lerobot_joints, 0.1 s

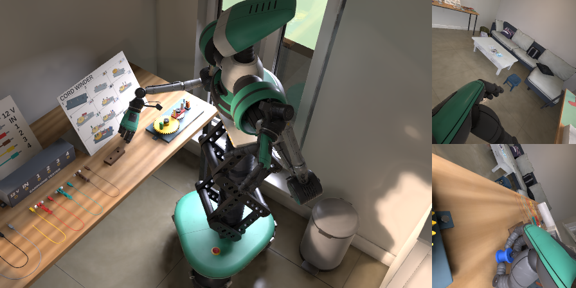R joints -5 20 4 93 61 -62 -90, 426 -244 4, 33 -1 -94, 33 94 10, 15, tips 17 25 106, 17 68 108, 6 44 74, -10 40 66, -21 39 60. L joints -27 54 102 144 66 -115 107, 222 502 569, 85 -1 -53, 8 -98 15, 96, tips 15 12 123, 21 -106 124, 4 -106 125, -13 -107 122, -28 -104 102. Torso joints 341. Base. Camera 621 1323 1613, -26 -65 -72, -95 30 8
{"right_j1.pos": -4.9, "right_j2.pos": 19.6, "right_j3.pos": 3.6, "right_j4.pos": 93.0, "right_j5.pos": 60.5, "right_j6.pos": -61.7, "right_j7.pos": -90.3, "right_grip.pos": 16, "right_thumb_x.pos": 17.4, "right_thumb_y.pos": 25.3, "right_thumb_z.pos": 106.4, "right_index_x.pos": 17.4, "right_index_y.pos": 67.7, "right_index_z.pos": 108.2, "right_middle_x.pos": 5.9, "right_middle_y.pos": 43.8, "right_middle_z.pos": 74.0, "right_ring_x.pos": -9.8, "right_ring_y.pos": 39.8, "right_ring_z.pos": 66.2, "right_little_x.pos": -21.5, "right_little_y.pos": 39.0, "right_little_z.pos": 59.7, "left_j1.pos": -27.0, "left_j2.pos": 53.7, "left_j3.pos": 102.4, "left_j4.pos": 144.0, "left_j5.pos": 66.1, "left_j6.pos": -114.7, "left_j7.pos": 107.5, "left_grip.pos": 100, "left_thumb_x.pos": 15.1, "left_thumb_y.pos": 12.0, "left_thumb_z.pos": 123.1, "left_index_x.pos": 21.1, "left_index_y.pos": -105.6, "left_index_z.pos": 124.2, "left_middle_x.pos": 4.0, "left_middle_y.pos": -106.2, "left_middle_z.pos": 125.3, "left_ring_x.pos": -12.6, "left_ring_y.pos": -106.9, "left_ring_z.pos": 121.5, "left_little_x.pos": -28.1, "left_little_y.pos": -104.4, "left_little_z.pos": 102.2, "t1.pos": 341.4, "forward.pos": 0.0, "left.pos": 0.0, "turn_left.pos": 0.0}

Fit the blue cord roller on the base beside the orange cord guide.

{"right_j1.pos": -4.9, "right_j2.pos": 19.6, "right_j3.pos": 3.6, "right_j4.pos": 93.0, "right_j5.pos": 60.5, "right_j6.pos": -61.7, "right_j7.pos": -90.3, "right_grip.pos": 12, "right_thumb_x.pos": 17.4, "right_thumb_y.pos": 26.8, "right_thumb_z.pos": 106.4, "right_index_x.pos": 18.0, "right_index_y.pos": 62.2, "right_index_z.pos": 108.2, "right_middle_x.pos": 5.8, "right_middle_y.pos": 43.7, "right_middle_z.pos": 74.8, "right_ring_x.pos": -9.9, "right_ring_y.pos": 39.8, "right_ring_z.pos": 66.2, "right_little_x.pos": -21.4, "right_little_y.pos": 39.1, "right_little_z.pos": 59.4, "left_j1.pos": -27.0, "left_j2.pos": 53.6, "left_j3.pos": 102.4, "left_j4.pos": 143.9, "left_j5.pos": 66.1, "left_j6.pos": -114.7, "left_j7.pos": 107.5, "left_grip.pos": 100, "left_thumb_x.pos": 15.1, "left_thumb_y.pos": 12.0, "left_thumb_z.pos": 123.1, "left_index_x.pos": 21.1, "left_index_y.pos": -105.6, "left_index_z.pos": 124.2, "left_middle_x.pos": 4.0, "left_middle_y.pos": -106.2, "left_middle_z.pos": 125.3, "left_ring_x.pos": -12.6, "left_ring_y.pos": -106.9, "left_ring_z.pos": 121.5, "left_little_x.pos": -28.1, "left_little_y.pos": -104.4, "left_little_z.pos": 102.2, "t1.pos": 341.4, "forward.pos": 0.0, "left.pos": 0.1, "turn_left.pos": 0.0}
